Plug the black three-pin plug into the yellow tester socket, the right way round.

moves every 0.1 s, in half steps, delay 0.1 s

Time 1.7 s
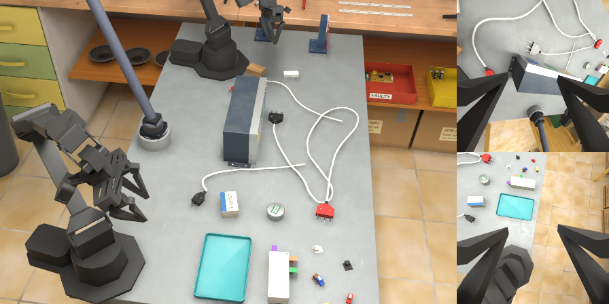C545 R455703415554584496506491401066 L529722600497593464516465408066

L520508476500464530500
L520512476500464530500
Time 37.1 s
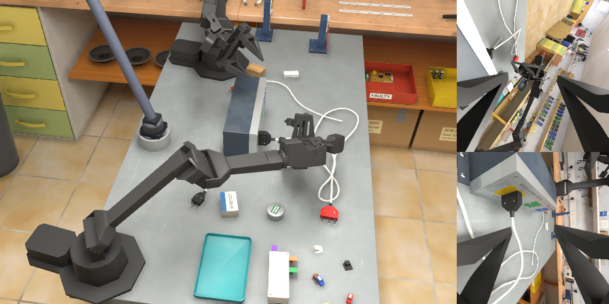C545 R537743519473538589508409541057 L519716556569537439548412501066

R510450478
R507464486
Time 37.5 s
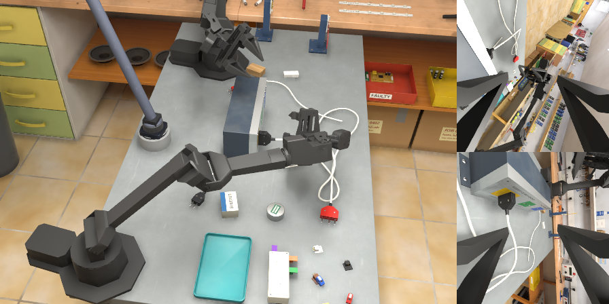C545 R539736515473538588508409542066 L519716556569537439548412501066

R500480500
hold
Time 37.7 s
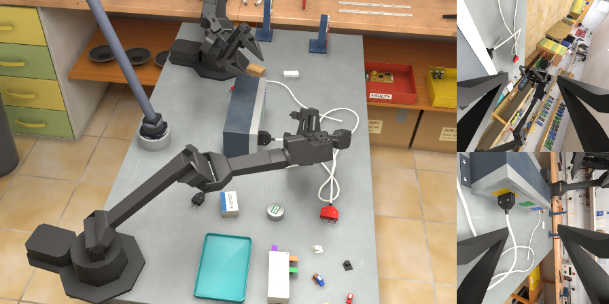C545 R539736515473538588508409542066 L519716556569537439548412501066

hold
hold
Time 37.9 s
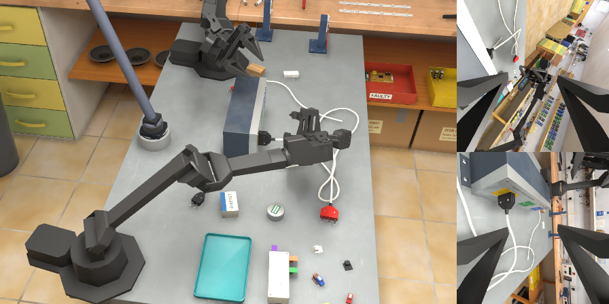C545 R539736515473538588508409542066 L519716556569537439548412501066

hold
hold
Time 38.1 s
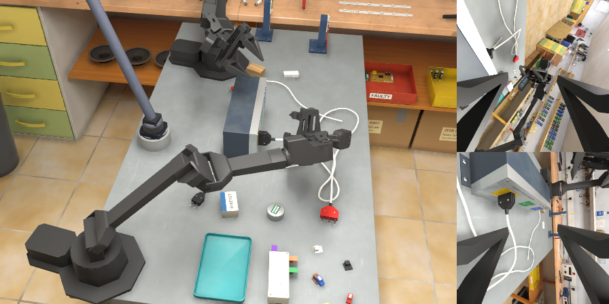C545 R539736515473538588508409542066 L519716556569537439548412501066

hold
hold
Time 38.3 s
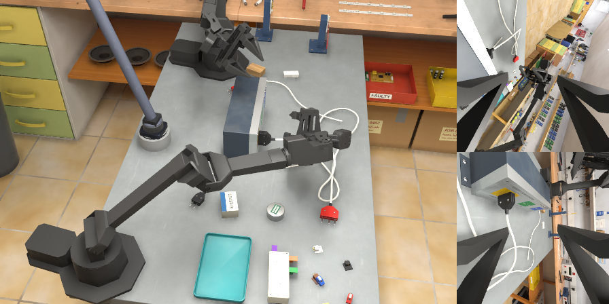C545 R539736515473538588508409542066 L519716556569537439548412501066

done
